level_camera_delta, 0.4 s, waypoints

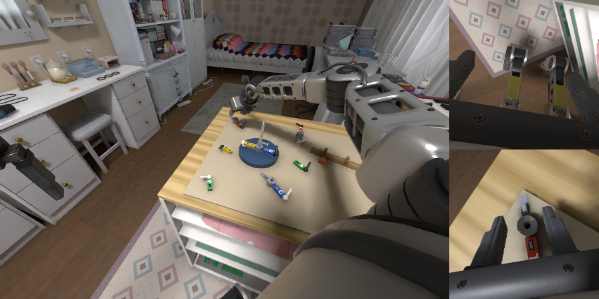R 55 377 691, -26 77 58, 91 0 42, 43. L -308 214 114, 0 100 0, 82 0 57, 110. Base. Head -34 41. Camera 442, 0 66 75, 100 0 0

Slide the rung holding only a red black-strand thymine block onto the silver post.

R499533500500500500500 L500500500 B500500500 E501500
